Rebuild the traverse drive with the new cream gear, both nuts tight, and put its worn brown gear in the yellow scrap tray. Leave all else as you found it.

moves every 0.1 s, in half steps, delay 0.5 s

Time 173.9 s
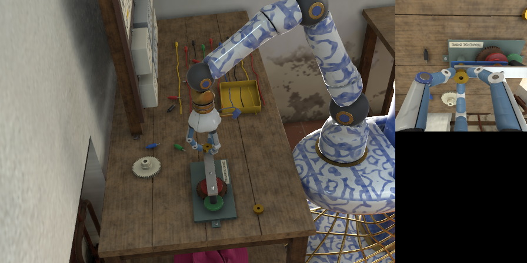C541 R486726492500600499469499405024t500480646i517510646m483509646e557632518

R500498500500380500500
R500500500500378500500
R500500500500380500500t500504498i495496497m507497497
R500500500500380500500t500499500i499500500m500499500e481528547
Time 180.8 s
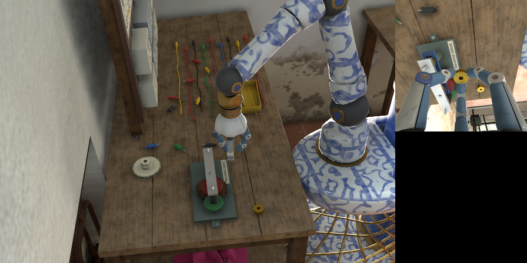C541 R505727486499600500577500437024t500480646i517510646m483510646e570628520

R510550496499516499500
R503532497t500506497i491495496m510494495
R500514500t500502499i497498499m503498499
Rt500499500i501500500m499500500
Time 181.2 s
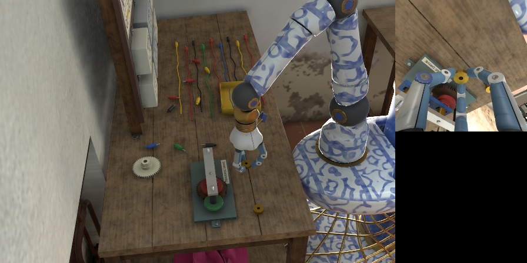C541 R515738483499600500535500406024t500480646i517510646m483510646e573627514

Rt500499500i501501500m499501500
Rt500499500i501501500m499501500
Rt500498500i502501500m498501500
Ri502501500m498501500
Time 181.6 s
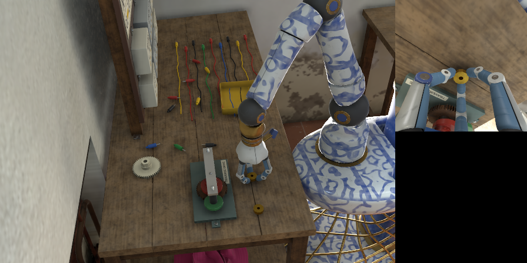C541 R518749482500600500520500402024t500480645i517510646m483510646e564629517

Ri502501500m498502500
Rt500499500i502501500m498501500
Rm498501500
Rt500499501i501501500
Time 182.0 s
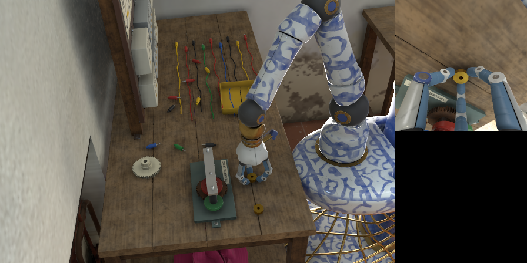C541 R518750482500600500520500402028t500477646i519511646m481511647e564629517

Rt500499501
hold
R500496500t500497500i503502500m498501500
R500474500t500492500i507504500m493504500
R497448500500504500500
R483424496500526500500
R466414490500550500500
R457424488500564500500
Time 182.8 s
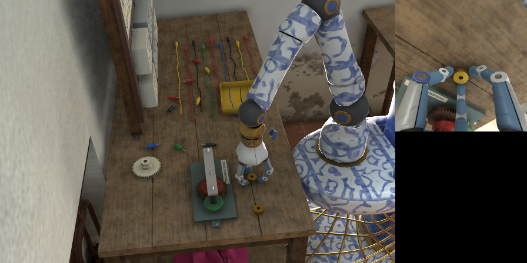C541 R518750482500600500520500402035t500475647i522513646m478513647e564629517

R452440487500572500500
R450454486500576500500
R450462486500576500500
R450470486500574500500
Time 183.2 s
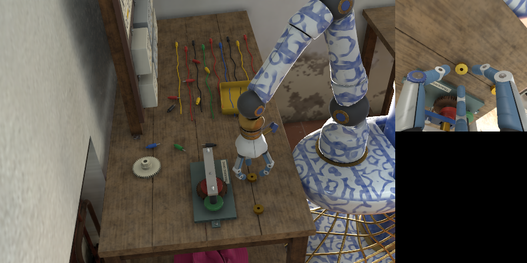C541 R517740482500600500513500401050t500467647i528516646m472516647e573627513

R450474486500574500500
R450480486500576500500
R450484486499576501500
R450494486500574503500e456518502
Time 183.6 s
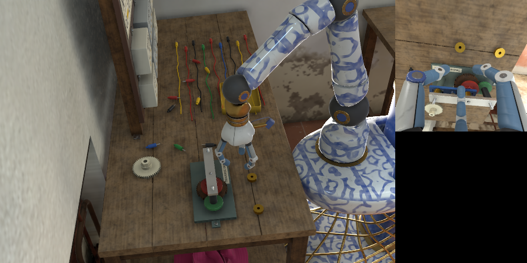C541 R507726479500600500463500407051t500467647i529517646m471517647e572627512

R454506488501568501500
R466532490500552500500
R480552493499532501500
R493550498500516503500
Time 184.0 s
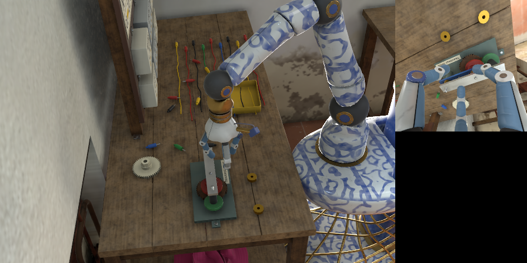C541 R497720476501600500420501440051t500467647i529517646m471517647e563629514

R497536500t500503500i498499500m503498500
R500518500t500509500i493496500m508495500
R500506500t500503500i498499500m502499500
Rt500505499i494497499m506496498
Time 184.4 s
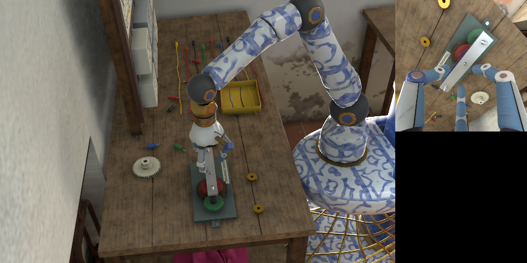C541 R487723473501600500401501485051t500467647i529517646m471517647e553634513

Rt500507497i491495497m509494496
Rt500510497i488493496m512493496
Ri491494497
Rt500510497i495494498m506494498
